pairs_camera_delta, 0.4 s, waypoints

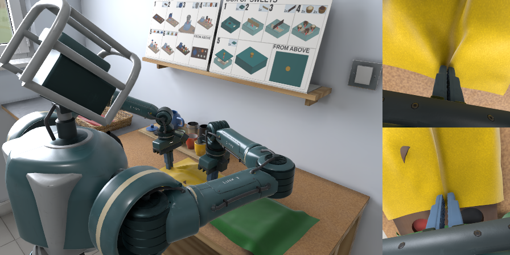R 71 195 1043, -7 89 46, 70 -28 66, 7. L -87 153 1196, 7 94 34, -68 29 -67, 2. Base. Camera 631, 1 -92 -40

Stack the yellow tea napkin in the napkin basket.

R: position x=+0 y=+1 z=+0 rotation rx=-0.1 ry=-0.1 rz=+0.1 grip=-1 | L: position x=-1 y=+0 z=+0 rotation rx=-0.1 ry=-0.1 rz=+0.2 grip=-2 | base forward=+0 left=+0 turn_left=+0.0
